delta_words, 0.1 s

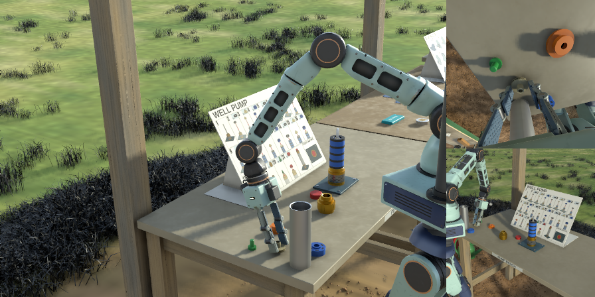R 121 825 1419, 26 94 -22, 63 0 78, 41. Base. Camera 1656, -2 35 94, 100 4 0

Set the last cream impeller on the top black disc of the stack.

R right 10 up 26 away 17 close 9 B500500500
